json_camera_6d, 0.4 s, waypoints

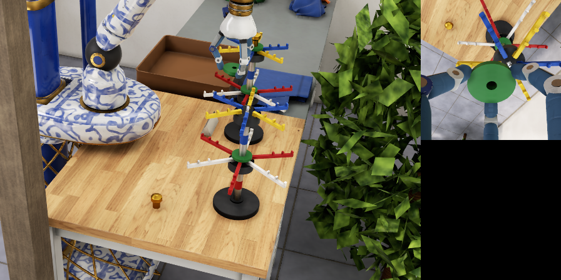R 62 -190 1544, -8 84 54, 98 17 -12, 51, tips 0 -34 146, 29 17 148, -28 17 148. Base. Camera 1132, 7 -83 -55
{"arm": {"position": [0.062, -0.190, 1.544], "rotation": [0.193, -0.519, 0.833, 0.978, 0.168, -0.122], "gripper": 0.051, "thumb": [0.000, -0.034, 0.146], "index": [0.029, 0.017, 0.148], "middle": [-0.028, 0.017, 0.148]}, "base": [0.000, 0.000, 0.000]}

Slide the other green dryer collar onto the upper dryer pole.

{"arm": {"position": [0.113, -0.120, 1.549], "rotation": [0.179, -0.521, 0.835, 0.981, 0.155, -0.113], "gripper": 0.036, "thumb": [0.000, -0.029, 0.145], "index": [0.023, 0.013, 0.147], "middle": [-0.023, 0.013, 0.147]}, "base": [0.000, 0.000, 0.000]}
